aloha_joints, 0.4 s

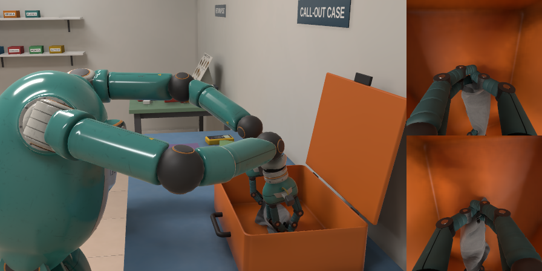R joints 78 54 -63 83 -110 76 41, 603 -224 870, 26 0 -97, -96 -10 -26, 0, tips 0 -3 146, 12 1 147, -12 9 147. L joints 104 20 -94 60 -92 65 57, 602 -30 866, 26 0 -96, 96 -12 26, 0, tips 0 2 142, 12 -3 145, -12 -9 146. Torso joints 464. Base. Camera 252 -1240 1419, 12 95 -27, 99 -13 -1
[1.816, 0.351, -1.648, 1.044, -1.609, 1.138, 1.003, 0.00, 0.000, 0.002, 0.142, 0.012, -0.003, 0.145, -0.012, -0.009, 0.146, 1.363, 0.935, -1.105, 1.453, -1.921, 1.332, 0.713, 0.00, 0.000, -0.003, 0.146, 0.012, 0.001, 0.147, -0.012, 0.009, 0.147, 0.464, 0.000, 0.000, 0.000]

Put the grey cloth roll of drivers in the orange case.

[1.800, 0.345, -1.632, 1.037, -1.559, 1.180, 0.975, 0.00, 0.000, -0.010, 0.136, 0.012, 0.005, 0.140, -0.012, 0.006, 0.139, 1.356, 0.930, -1.111, 1.451, -1.876, 1.375, 0.704, 0.00, 0.000, 0.018, 0.134, 0.012, -0.015, 0.138, -0.012, -0.008, 0.139, 0.464, 0.000, 0.000, 0.000]
